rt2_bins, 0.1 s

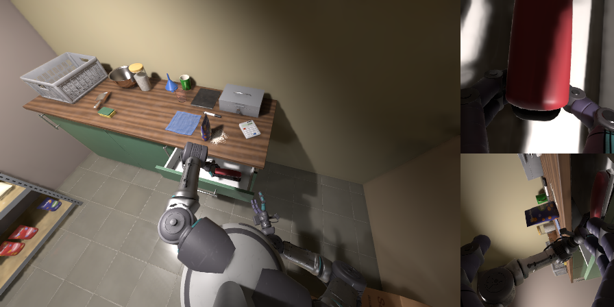R 262 48 869, 71 70 -6, -20 11 -97, 68, tips 0 -40 96, 8 40 97, -8 39 97. L 325 303 725, 27 -65 -71, -92 -39 1, 23, tips 0 17 95, 8 -17 97, -8 -17 96. Camera 40 38 1505, 46 29 -84, 54 -84 0

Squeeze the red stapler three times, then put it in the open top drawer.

0 128 128 128 128 128 128 46 128 128 128 128 128 128 128 128 128 128 128 123 128 128 128 231 128 128 128 128 128 128 128 128 128
